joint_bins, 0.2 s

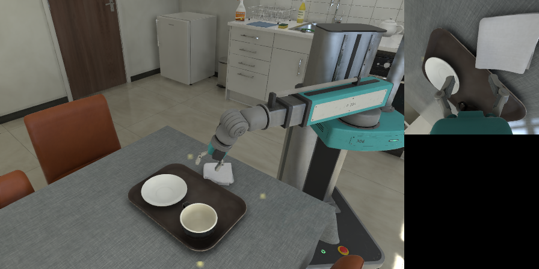R joints 69 48 48 -15 -72 -63, 228 -614 78, -12 -38 -92, 4 92 -39, 60. Torso joints 507. Camera 951 -692 655, -85 7 -53, 7 100 1

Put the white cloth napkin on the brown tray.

132 130 130 136 101 121 219 128
